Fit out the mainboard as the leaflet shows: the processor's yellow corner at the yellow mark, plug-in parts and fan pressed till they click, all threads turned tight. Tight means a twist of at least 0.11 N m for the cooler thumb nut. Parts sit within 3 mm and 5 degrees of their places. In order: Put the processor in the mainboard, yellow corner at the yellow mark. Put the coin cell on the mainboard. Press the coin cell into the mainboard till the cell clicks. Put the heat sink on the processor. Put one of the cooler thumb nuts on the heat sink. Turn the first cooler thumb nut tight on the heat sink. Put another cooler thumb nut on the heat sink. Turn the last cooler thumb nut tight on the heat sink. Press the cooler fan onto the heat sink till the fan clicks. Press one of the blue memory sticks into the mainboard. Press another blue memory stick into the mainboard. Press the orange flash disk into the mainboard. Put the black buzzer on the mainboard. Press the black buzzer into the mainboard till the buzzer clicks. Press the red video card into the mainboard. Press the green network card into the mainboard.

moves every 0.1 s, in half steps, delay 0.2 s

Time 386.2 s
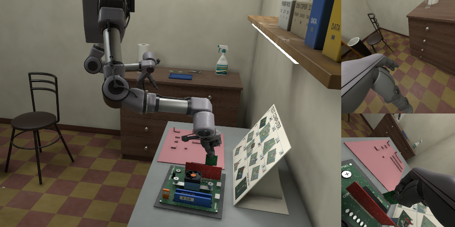C522 R552649519530595504511493599000t515542624i521553625m505552625r488543555l472540551e462581504 L479640708538592507576473441096t515512623i526395624m505394625r484394622l460398603e404594663

R500512498
hold
hold
hold
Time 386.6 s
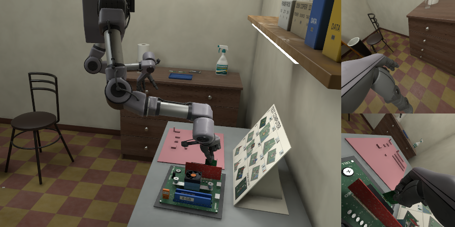C522 R552654519530595504510493599000t515542624i521553625m505552625r488543555l472540551e463583506 L479640708538592507576473441096t515512623i526395624m505394625r484394622l460398603e404594663

hold
hold
R500500502
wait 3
R501504496500500498500
R501508494503500497500
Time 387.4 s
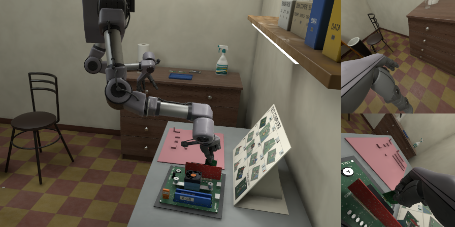C522 R552654519530595503510493599000t515542624i521553625m505552625r488543555l472540551e463583506 L479640708538592507576473441096t515512623i526395624m505394625r484394622l460398603e404594663

R501512496
R500512498
R500512502
R500508502
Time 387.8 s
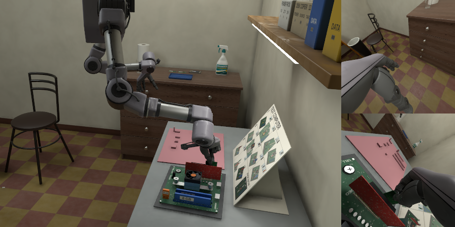C522 R552656519532595505510492599000t515542624i521553625m505552625r488543555l472540551e464583507 L479640708538592507576473441096t515512623i526395624m505394625r484394622l460398603e404594663

hold
Rt505533481i498478489m500483490
R498502500
hold
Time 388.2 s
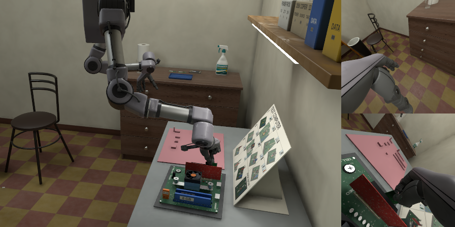C522 R552657519532595505510492599000t515542624i521553625m505552625r488543555l472540551e464583507 L479640708538592507576473441096t515512623i526395624m505394625r484394622l460398603e404594663

Rt506534480i498478488m500483489
R498504500t506535480i498477488m500482489
R498506500
R496510499
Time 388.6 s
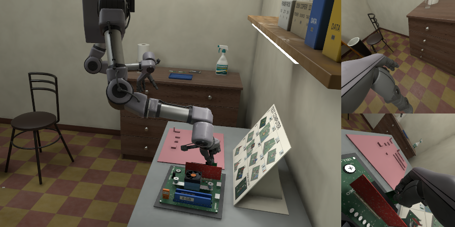C522 R552657519532595505510492599000t515542624i521553625m505552625r488543555l472540551e464583507 L479640708538592507576473441096t515512623i526395624m505394625r484394622l460398603e404594663

R496512501
R494516500
R493520502
hold
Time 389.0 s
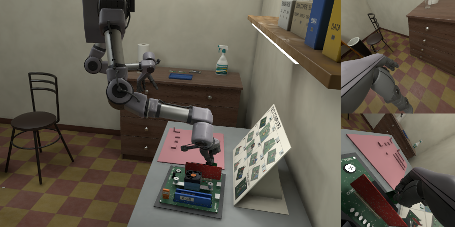C522 R552657519532595505510491599000t515542624i521553625m505552625r488543555l472540551e464583507 L480640708538592507576473441096t515512623i526395624m505394625r484394622l460398603e404594663

Rt506537478i498479490
hold
hold
R492522500t507539475i498477488m500480487
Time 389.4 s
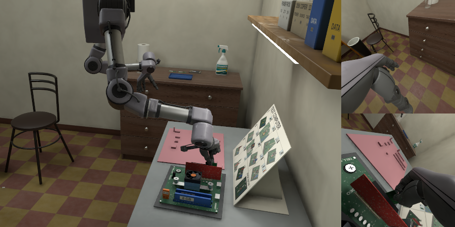C522 R552657519532595505510491599000t514543623i521553625m505552625r488543555l472540551e463583507 L480640707538592507576473441096t515512623i526395624m505394625r484394622l460398603e404594663

R491526502
R489530501
R489532501
hold
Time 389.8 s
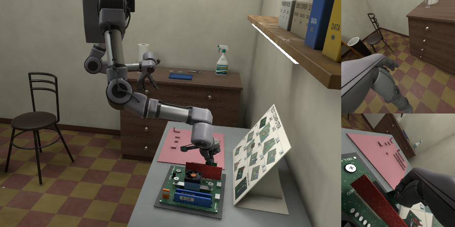C522 R552657519533594505510491599000t514543623i521553625m505552625r488543555l472540551e463583507 L480640707538592507576473441096t515512623i526395624m505394625r484394622l460398603e404594663

hold
hold
R491520502t507537477i498478488m500481488
R493512502t507535479i498479489m500482489
R498506501t506534480i498480490
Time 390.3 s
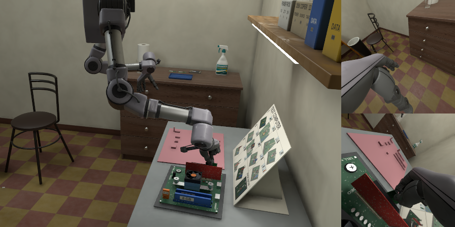C522 R552657519533594505510491599000t514543623i521553625m505552625r488543555l472540551e463583507 L480640707538592507576473441096t515512623i526395624m505394625r484394622l460398603e404594663

R500500500t506534481m500483490
R500496500t506533481
R502494499i498481491
Rt505533482
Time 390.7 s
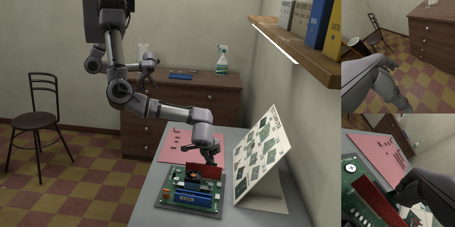C522 R552657519532595505510492599000t514543623i521553625m505552625r488543555l472540551e464583507 L479640708538592507576473441096t515512623i526395624m505394625r484394622l460398603e404594663

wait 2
R500498500t502518492i499490496m500491495
R498500500t500500499i500499500m500499500
Rt500499500i500501500m500501500
R498502500
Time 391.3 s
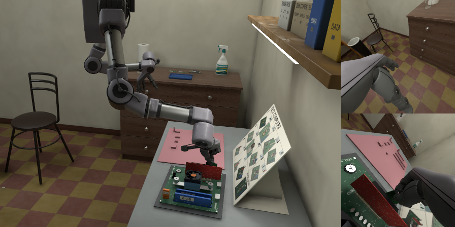C522 R552657519532595505510492599000t515542623i521554626m505552625r488543555l472540551e464583507 L479640708538592507576473441096t515512623i526395624m505394625r484394622l460398603e404594663

Rt500501500i500501500m500501500
R500500500t500500499i500501500
R498488500t500496499i501505499m500505499r500500501
R498470500t500492500i501506499m500508499r500498505l500499504
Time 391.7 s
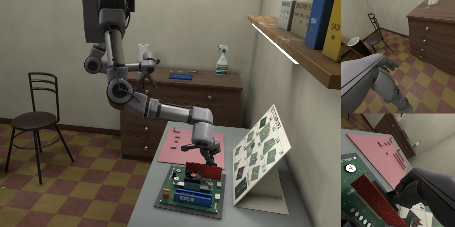C522 R552657519532595505510492599000t515540624i521556626m505554626r488543555l472540551e464583507 L479640708538592507576473441096t515512623i526395624m505394625r484394622l460398603e404594663

R494446500498502501500t500492501m500507500r500499505
R485426502494502500500t500496501m500503500r500499505l500499504
R461414507485502502500r500499505l500499504
R444416511479502503500r500499505l500499504
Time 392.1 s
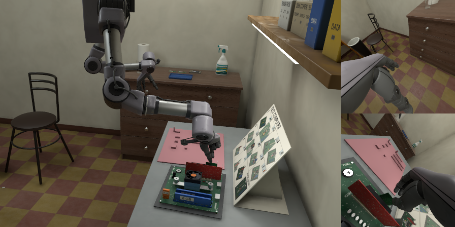C522 R551647519531595502511494599014t515532624i522562625m505562625r488542560l473539555e459578500 L480640708538592507576473441096t515512623i526395624m505394625r484394622l460398603e404594663

R445432513479502503500i500499500r500499504
R465458510485502500500l500499502
R484478506
hold
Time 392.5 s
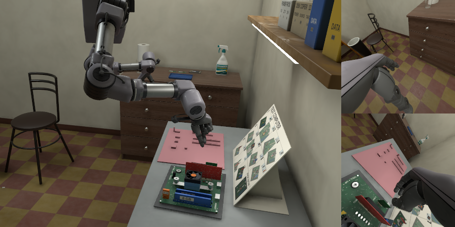C522 R541633520530595488513508599014t515533624i522561625m505561625r489540566l473538559e449565488 L479640708538592507576473441096t515512623i526395624m505394625r484394622l460398603e404594663

R498500500
hold
hold
hold
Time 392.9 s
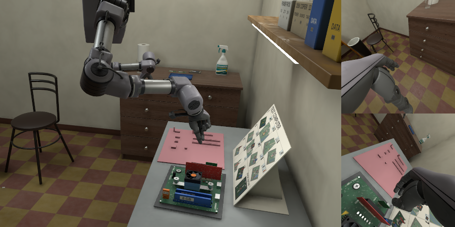C522 R540632521530595488513509599013t515533624i522561625m505561625r489540566l473537559e448563486 L479640708538592507576473441096t515512623i526395624m505394625r484394622l460398603e404594663

hold
hold
hold
hold
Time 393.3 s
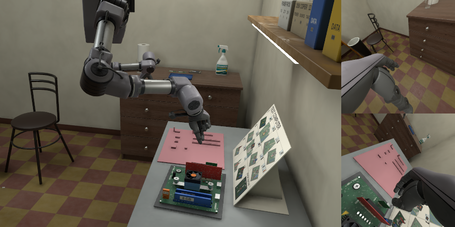C522 R540632520530595488513509599013t515533624i522561625m505561625r489540566l473537559e448563486 L479640708538592507576473441096t515512623i526395624m505394625r484394622l460398603e404594663

hold
hold
hold
hold
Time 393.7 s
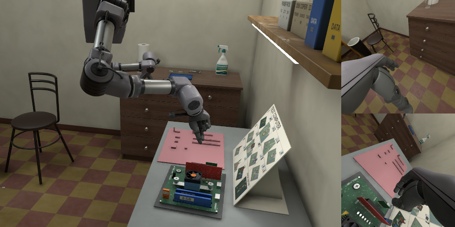C522 R540632520530595488513509599013t515533624i522561625m505561625r489540566l473537559e448563486 L479640708538592507576473441096t515512623i526395624m505394625r484394622l460398603e404594663

done
